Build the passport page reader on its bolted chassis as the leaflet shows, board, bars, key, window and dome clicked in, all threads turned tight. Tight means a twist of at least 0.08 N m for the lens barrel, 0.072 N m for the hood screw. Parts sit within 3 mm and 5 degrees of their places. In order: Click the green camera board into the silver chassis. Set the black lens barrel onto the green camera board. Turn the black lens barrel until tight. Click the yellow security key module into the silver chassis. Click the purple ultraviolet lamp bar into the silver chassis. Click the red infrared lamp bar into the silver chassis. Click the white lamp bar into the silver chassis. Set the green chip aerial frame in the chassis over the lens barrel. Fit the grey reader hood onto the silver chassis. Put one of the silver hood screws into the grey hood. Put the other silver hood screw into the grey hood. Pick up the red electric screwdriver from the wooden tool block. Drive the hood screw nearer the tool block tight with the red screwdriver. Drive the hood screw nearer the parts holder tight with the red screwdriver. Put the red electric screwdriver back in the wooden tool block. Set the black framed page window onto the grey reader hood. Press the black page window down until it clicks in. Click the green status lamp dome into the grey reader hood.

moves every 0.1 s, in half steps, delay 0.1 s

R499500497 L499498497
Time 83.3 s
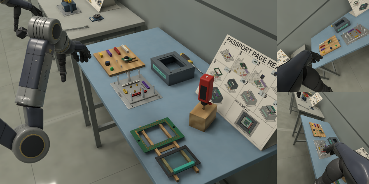C536 R436632467496600507527494596096t515488623i521606624m504606625r487607622l472604602e420642390 L371630558500600500420500441096t515512623i521394624m504394625r487393622l472396602e297633526

R503510483505500499500
R510530462512498495500
R517548438518496492500
R522560422524496491500
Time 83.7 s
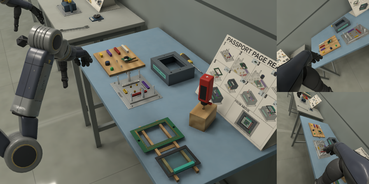C536 R438638460499599515526486596096t515488623i521606624m504606625r487607622l472604602e410649383 L371630558500600499420500441096t515512623i521394624m504394625r487393622l472396602e297633526

R523566416528496491500
R525568417528496491500
R527570418527496490500
R526572420527494490500
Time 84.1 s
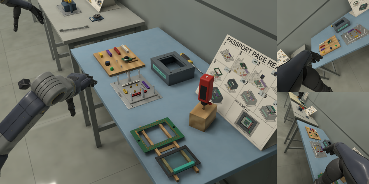C536 R444653443504593536521464591096t515488623i521606624m504606625r487607622l472604602e382659378 L371629557500600500420500441096t515512623i521394624m504394625r487393622l472396602e297633526

R526572420527494490500
R527570418526496492500
R528570417526496492500
R526570416526494492500
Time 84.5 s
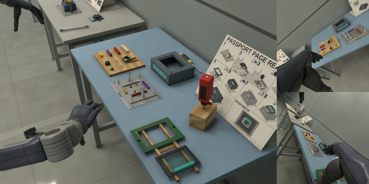C536 R450668427508583555516444582096t515488623i521606624m504606625r487607622l472604602e373660381 L371630558500600500420500441096t515512623i521394624m504394625r487393622l472396602e297633526

R523560428523496492500
R518546446517498494500
R510528467511498497500
R502510485
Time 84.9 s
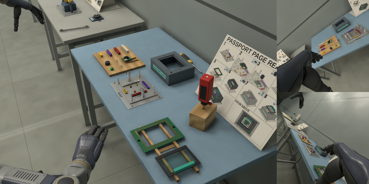C536 R455678415510574567511432573096t515488623i521606624m504606625r487607622l472604602e377660379 L371630557500600500420500441096t515512623i521394624m504394625r487393622l472396602e297633526

hold
R498500499
hold
B502501499
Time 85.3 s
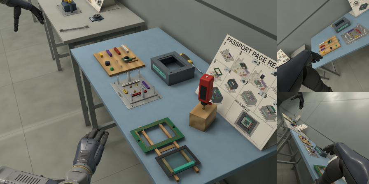C536 R455678415510574567511433573096t515488623i521606624m504606625r487607622l472604602e377660379 L371630558500600500420500441096t515512623i521394624m504394625r487393622l472396602e297633526

B507503498
B515506496
B523508495
B530511493
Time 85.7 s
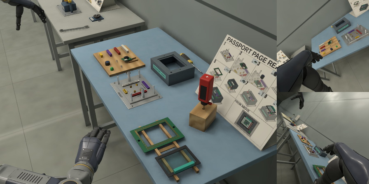C536 R458678418511574567512432573096t515488623i521606624m504606625r487607622l472604602e380660384 L375629561500600500419500441096t515512623i521394624m504394625r487393622l472396602e302633531

B536514491
B542516489
B547518488
B551519487
